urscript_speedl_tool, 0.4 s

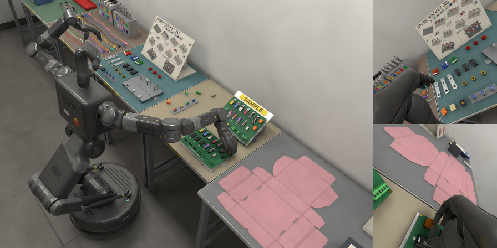R 293 1306 1121, 0 100 0, 61 0 -79, 0, tips 18 36 106, 19 56 108, 7 43 74, -10 40 66, -21 39 60. L -550 1109 1836, 0 100 0, -70 0 -71, 96, tips 15 12 123, 21 -106 124, 4 -106 125, -13 -107 122, -28 -104 102. Base. Camera 1346, 3 70 71, 100 -5 0

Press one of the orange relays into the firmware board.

speedl(in_tool([-0.003, -0.001, 0.040, 0.00, 0.00, 0.00]), a=5) # right
rq_move(255) # right
set_thumb([0.000, 0.014, 0.000]) # right
set_index([0.003, -0.007, 0.000]) # right
set_middle([0.000, 0.000, 0.000]) # right
set_ring([0.000, 0.000, 0.000]) # right
set_little([0.000, 0.000, 0.000]) # right
speedl(in_tool([-0.002, 0.003, 0.000, 0.00, 0.00, 0.00]), a=5) # left
rq_move(0) # left
set_thumb([0.000, 0.000, 0.000]) # left
set_index([0.000, 0.000, 0.000]) # left
set_middle([0.000, 0.000, 0.000]) # left
set_ring([0.000, 0.000, 0.000]) # left
set_little([0.000, 0.000, 0.000]) # left
set_base([0.000, 0.000, 0.000])
